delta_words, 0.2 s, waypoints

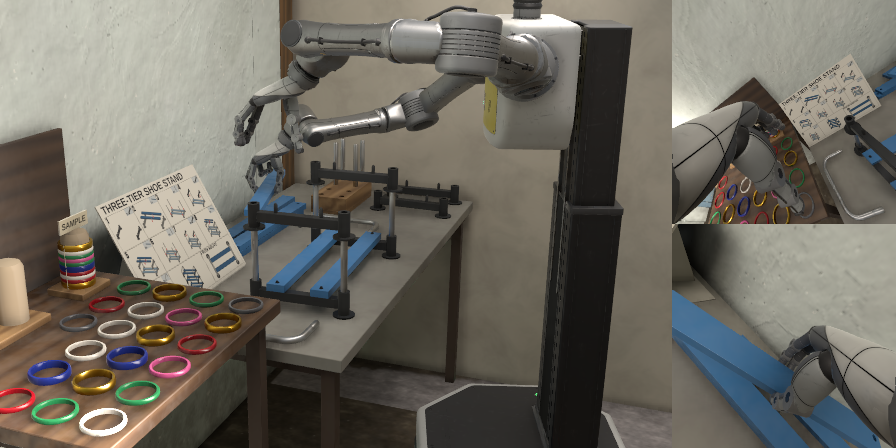R -205 679 2443, 0 100 1, -99 -1 10, 39, tips 14 23 134, 26 78 135, 7 78 135, -11 46 60. L -128 375 1701, -6 100 2, 95 7 -31, 104, tips 9 10 133, 25 -112 135, 6 -113 135, -11 -113 131. Base. Camera 809, 0 31 95, 100 0 0

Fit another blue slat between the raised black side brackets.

R right 8 up 22 near 39 ccw 10 close 15t502526493i499488497m499487496r500500500 L right 0 B500500500
